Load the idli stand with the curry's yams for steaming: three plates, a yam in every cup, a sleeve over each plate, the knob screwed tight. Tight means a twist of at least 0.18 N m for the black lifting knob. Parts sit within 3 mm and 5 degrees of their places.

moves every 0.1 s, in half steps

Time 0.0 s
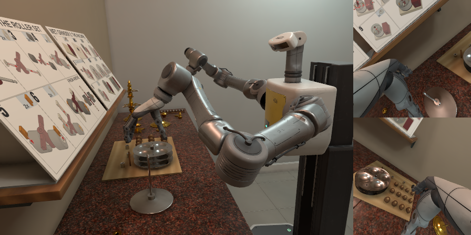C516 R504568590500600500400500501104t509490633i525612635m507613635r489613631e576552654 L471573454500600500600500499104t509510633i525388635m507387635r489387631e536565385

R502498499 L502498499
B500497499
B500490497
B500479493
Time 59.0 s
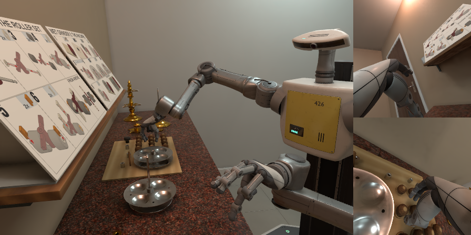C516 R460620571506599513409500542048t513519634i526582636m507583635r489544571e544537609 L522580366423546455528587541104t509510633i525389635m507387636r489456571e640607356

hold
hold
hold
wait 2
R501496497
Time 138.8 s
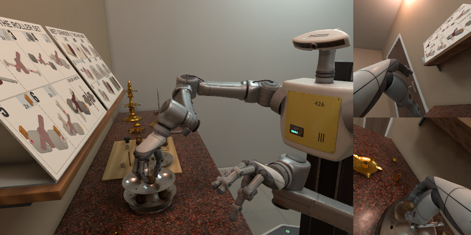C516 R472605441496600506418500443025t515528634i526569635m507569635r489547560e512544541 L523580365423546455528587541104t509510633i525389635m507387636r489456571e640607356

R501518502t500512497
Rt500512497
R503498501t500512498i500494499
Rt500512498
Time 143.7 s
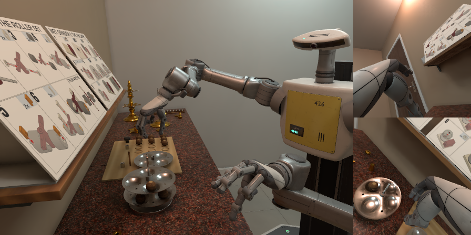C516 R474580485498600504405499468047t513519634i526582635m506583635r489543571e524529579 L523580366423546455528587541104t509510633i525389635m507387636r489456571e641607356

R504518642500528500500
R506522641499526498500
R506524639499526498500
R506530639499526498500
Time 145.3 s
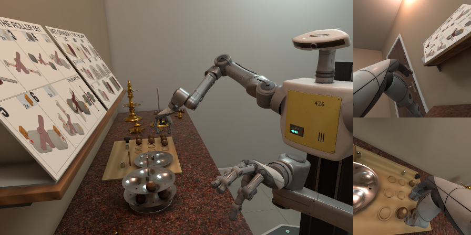C516 R478616587500600500406500533047t513519634i526582635m506583635r489543571e571529623 L523580366423546455528587541104t509510633i525389635m507387636r489456571e640607356

R502534510
R503516501
hold
hold
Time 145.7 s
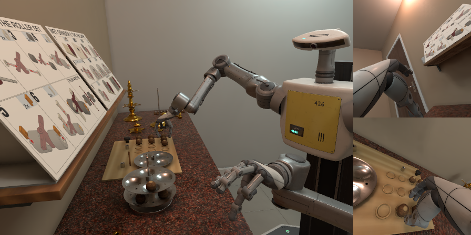C516 R478621589500600500406500534047t513519634i526582635m506583635r489543571e569529623 L522580366423546455528587541104t509510633i525389635m507387636r489456571e640607356

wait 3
R503496497
R502496495
hold
hold
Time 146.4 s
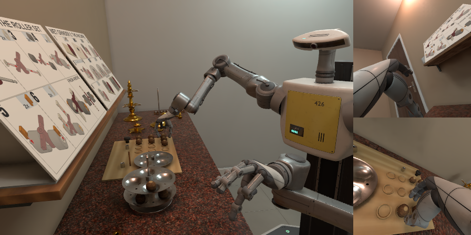C516 R477621588500600500406500534047t513519634i526582635m506583635r489543571e569529623 L522580366423546455528587541104t509510633i525389635m507387636r489456571e640607356

hold
R502506499
R503514497t500503500i500499500m500498500
R503528497t501506500i500496500m500495500
R503536497
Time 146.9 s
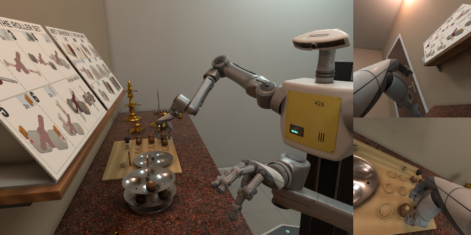C516 R477624588500600500406500534043t514522634i525581635m506581635r489543571e567530623 L523580366423546455528587541104t509510633i525389635m507387636r489456571e640607356

R502534499t501505500i500496500m500495500
R502522499499502503500t501504500i500496500m500495500
R504510499i500496500m500495500
R504502500500500500500t501503500i500496500m500495500
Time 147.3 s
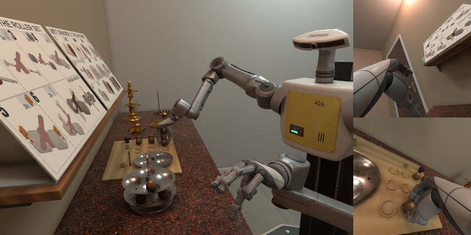C516 R477630588500600500406500535032t515527634i525575635m506575635r489543571e565532622 L522580366423546455528587541104t509510633i525389635m507387636r489456571e640607356

Rt500501500i500496500m501500500
Rt500499500i500496500
Ri500496500
Rt500505499i499500500m500497499
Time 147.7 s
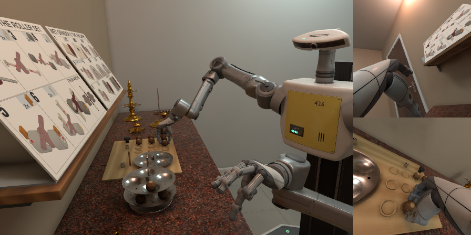C516 R478630588500600500406500534031t515526634i526572635m507575635r489543571e565532622 L522580366423546455528587541104t509510633i525389635m507387636r489456571e640607356

Rt501510498i500499499m499495498r500500497
Rt501507499i500500499m499496500
Rt500506499i500498499m500497499r500500497
Rt500506499m500496499r500500497
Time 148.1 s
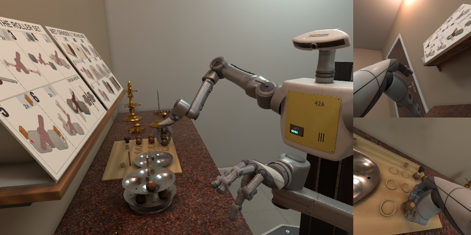C516 R478630588500600500406500534028t515529634i526573635m507574636r489543568e565532622 L522580366423546455528587541104t509510633i525389635m507387636r489456571e640607356

R502496499t500507499i499497500r500500497
R502486499t500507499m500495499r500500497
R503472497t500508499r500501497
R501452487500498500500t500508498i500496499m500494498r500501497
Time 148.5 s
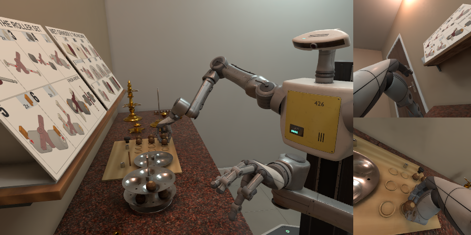C516 R478628588500600500406500534028t515529634i525572635m507573636r489544564e566531622 L522580366423546455528587541104t509510633i525389635m507387636r489456571e640607356

R499438470500496500500t500509498r500501497
R496442439500490500500t500509498r500501498
R493454408500484500500t500509497
R490462382500478500500t500510497r500501499
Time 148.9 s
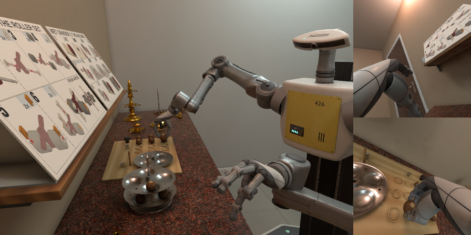C516 R477617576500600500404500528027t515529634i526572635m507573635r489545561e565530622 L523580366423546455528587541104t509510633i525389635m507387636r489456571e640607356

R489464369500476500500t500510497r500501499
R491464362500476500500t500510498m500494498e429514460
R490466361500476500500t500511498i499496499m500493498
R489466359501474502500t500511498
